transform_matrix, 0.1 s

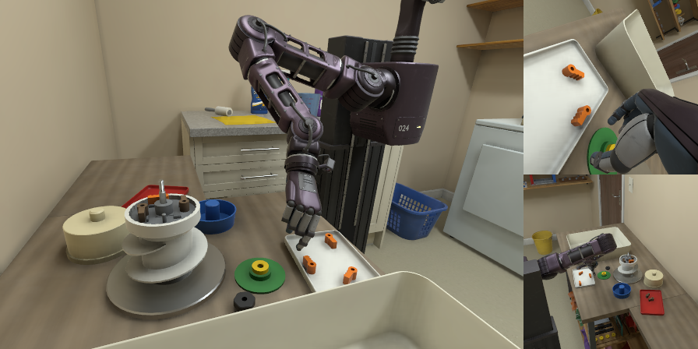R 278 -471 862, -6 -29 -96, 98 -20 0, 26, tips 13 13 105, 13 66 106, 6 37 62, -8 33 56, -18 33 50. Base. Camera 645 -721 1139, -85 41 -34, 42 91 4
matrix: 0.194 0.979 -0.063 0.278 0.936 -0.204 -0.288 -0.471 -0.295 -0.003 -0.955 0.862; gripper: 0.026; thumb: 0.013 0.013 0.105; index: 0.013 0.066 0.106; middle: 0.006 0.037 0.062; ring: -0.008 0.033 0.056; little: -0.018 0.033 0.050
base: 0.000 0.000 0.000

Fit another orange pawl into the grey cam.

matrix: 0.087 0.996 -0.030 0.304 0.952 -0.092 -0.293 -0.454 -0.294 -0.003 -0.956 0.857; gripper: 0.027; middle: 0.006 0.037 0.063; little: -0.017 0.033 0.050
